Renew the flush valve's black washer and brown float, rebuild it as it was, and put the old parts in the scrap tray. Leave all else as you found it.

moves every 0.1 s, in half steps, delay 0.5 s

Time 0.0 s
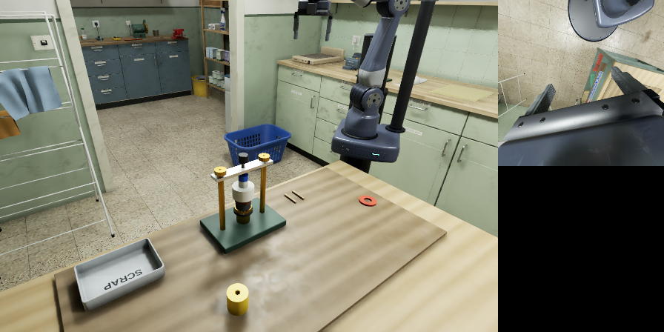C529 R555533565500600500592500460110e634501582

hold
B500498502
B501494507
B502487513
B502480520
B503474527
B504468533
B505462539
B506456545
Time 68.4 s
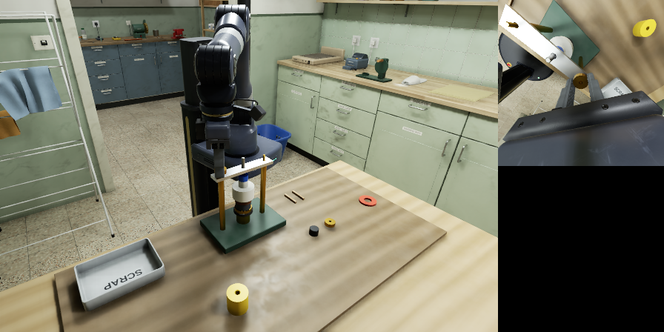C529 R480586400500600499528499404027e485515485

R500498504503390501500
R500498504501390502500
R499498505501390502500
R499498505501390502500
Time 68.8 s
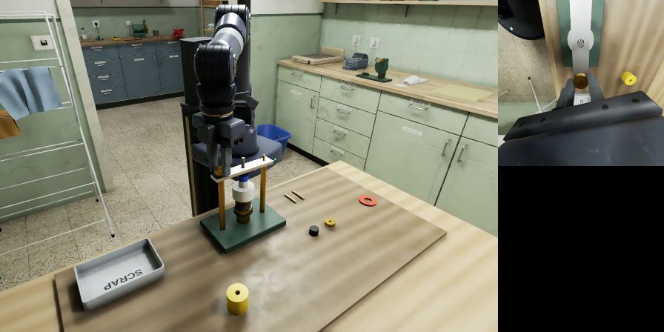C529 R480586400500600499590500456027e485515485

R499498505501392502500
R499498505501390502500
R499498505501392502500
R499498505501392502500
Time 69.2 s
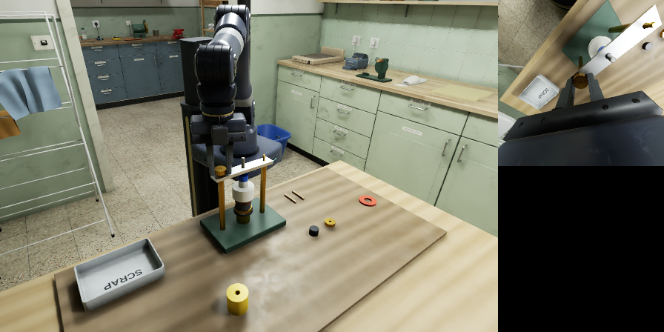C529 R481586400501600499593500537027e485515485

R498498504500388500500
R498498504500390500500
R498498504498390501500
R498498504498390501500
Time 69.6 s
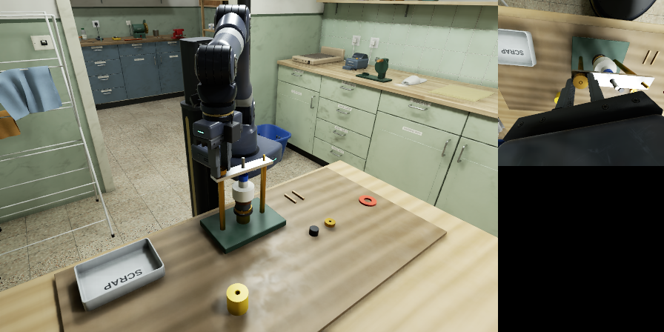C529 R481586400501600500537500593027e485515485

R498498504500390500500
R498498504500398500500
R498498504500434500500
R498498504500476500511
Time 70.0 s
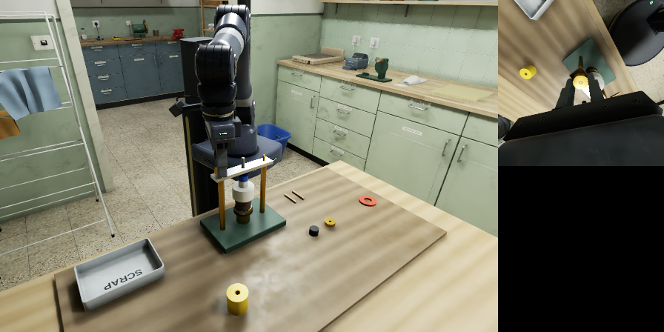C529 R481586401501600500456500590027e485515485

R499498503500536500500
R498498501500586500500
R500500500500608500500
R500500500500610500500
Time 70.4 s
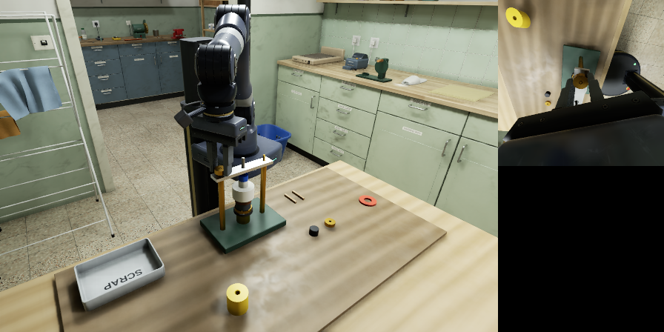C529 R481586401500600500406500535027e485515485

R500500500500612500500
R500498500500612500500
R501498502500610500500
R501498502500610500500
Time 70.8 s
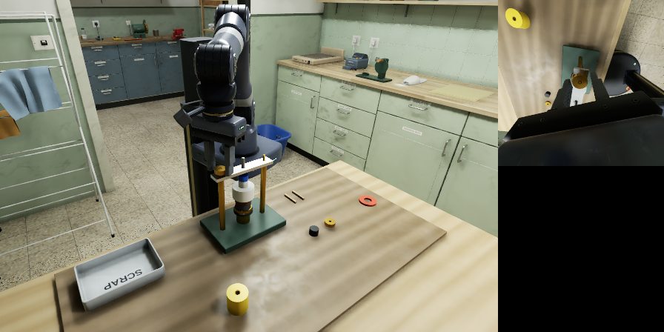C529 R480586401500600500425500566038e485515485

R499500503500608500500
R499500503500610500500
R501498502500610500500
R500498500500610500500
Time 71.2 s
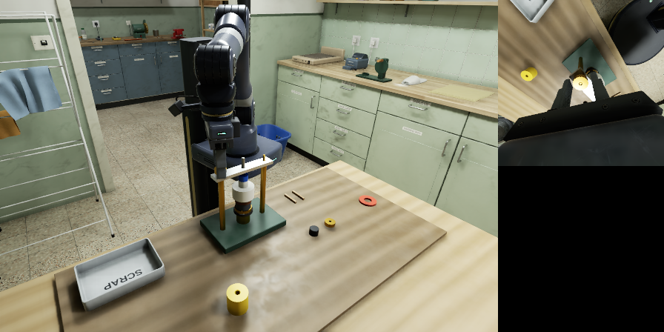C529 R480586401500600500499500600038e485515485

R500500500500612500500
R499500503500612500500
R499498503500610500500
R500498500500610500500
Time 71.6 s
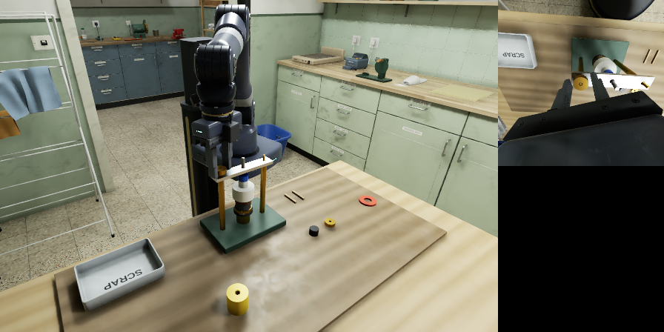C529 R480586401500600500573500569038e485515485

R500500500500610500500
R501500502500608500500
R499498503500610500500
R499498503500610500500
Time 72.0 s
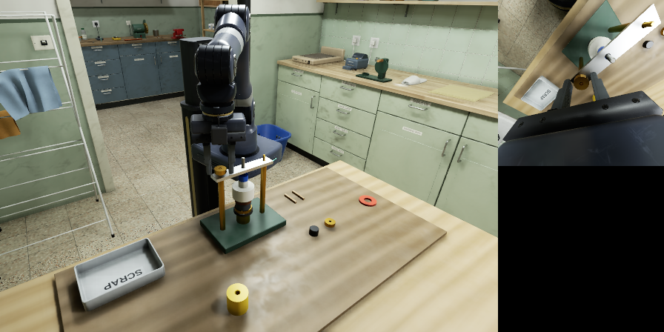C529 R480586401500600500600500492038e485515485

R500498500500610500500
R500498500500610500500
R501498502498610501500
R499498503498612501500
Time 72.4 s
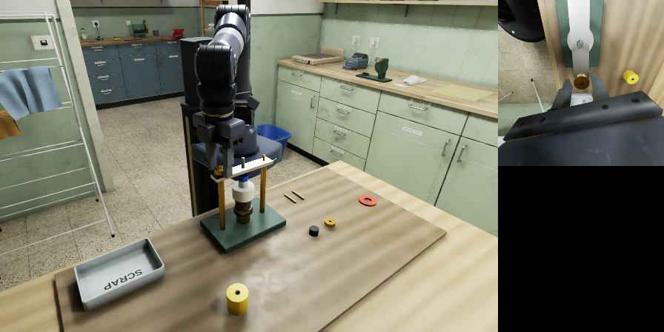C529 R480586401500600500562500421038e485515485

R499500503500610500500
R500500500500610500500
R500500500500612500500
R501498502500602500500
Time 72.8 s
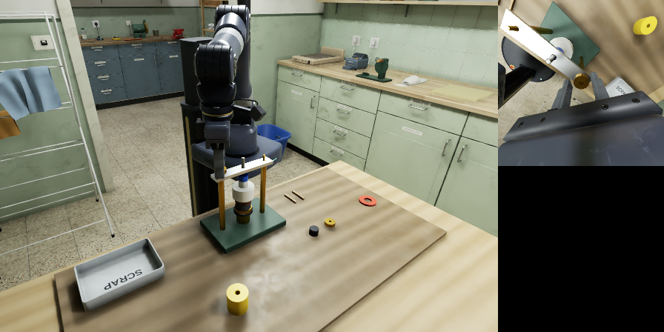C529 R480586401500600500483500401038e485515485

R499498503498564501500
R501498502498524501500
hold
R500500500500498500479
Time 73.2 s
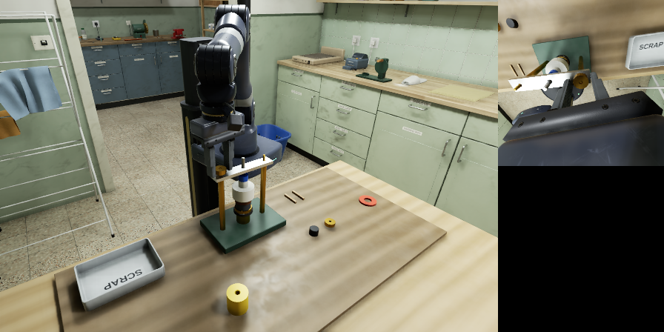C529 R480586401500600500416500446038e485515484

R498500501500498500500
hold
hold
hold
